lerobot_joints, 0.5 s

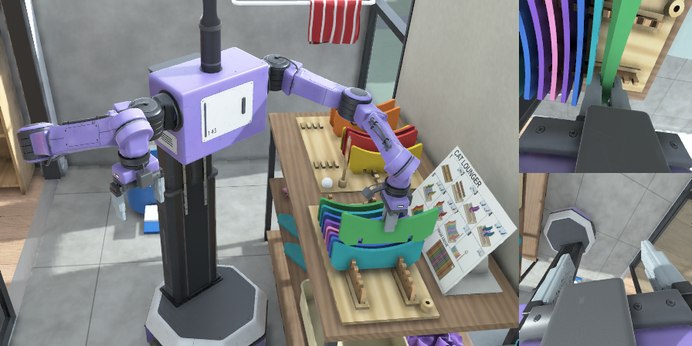R joints 79 101 129 122 -13 -147 85, 329 -428 419, 0 0 -100, 0 -100 0, 94. L joints 83 23 99 57 -63 -111 124, 642 175 230, 0 0 -100, 82 -58 0, 15. Torso joints 831. Base. Camera 1241 -902 1244, -59 55 -59, 67 75 4
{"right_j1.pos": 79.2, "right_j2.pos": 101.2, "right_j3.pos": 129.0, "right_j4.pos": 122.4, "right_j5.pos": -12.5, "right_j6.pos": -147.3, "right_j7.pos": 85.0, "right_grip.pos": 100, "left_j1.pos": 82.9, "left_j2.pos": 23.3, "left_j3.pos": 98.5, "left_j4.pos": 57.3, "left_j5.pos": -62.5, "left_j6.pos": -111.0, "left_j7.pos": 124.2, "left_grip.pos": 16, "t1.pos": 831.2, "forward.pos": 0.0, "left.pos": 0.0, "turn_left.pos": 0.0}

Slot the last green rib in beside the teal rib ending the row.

{"right_j1.pos": 79.3, "right_j2.pos": 101.3, "right_j3.pos": 128.9, "right_j4.pos": 122.3, "right_j5.pos": -12.6, "right_j6.pos": -147.2, "right_j7.pos": 84.8, "right_grip.pos": 100, "left_j1.pos": 79.6, "left_j2.pos": 22.4, "left_j3.pos": 96.7, "left_j4.pos": 55.6, "left_j5.pos": -66.5, "left_j6.pos": -104.9, "left_j7.pos": 120.7, "left_grip.pos": 7, "t1.pos": 831.2, "forward.pos": 0.0, "left.pos": 0.0, "turn_left.pos": 0.0}
